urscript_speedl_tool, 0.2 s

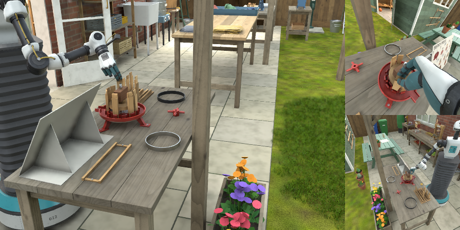R -278 526 1690, 37 93 7, 23 -2 -97, 2, tips 15 37 125, 24 54 126, 7 54 126, -10 42 57, -22 41 52. Base. Camera 1509, 0 40 92, 100 1 0

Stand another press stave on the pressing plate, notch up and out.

speedl(in_tool([-0.005, 0.004, 0.012, 0.00, 0.00, 0.00]), a=5)
rq_move(255)
set_thumb([0.000, 0.000, 0.000])
set_index([0.000, 0.000, 0.000])
set_middle([0.000, 0.000, 0.000])
set_ring([0.000, 0.000, 0.000])
set_little([0.000, 0.000, 0.000])
set_base([0.000, 0.000, 0.00])
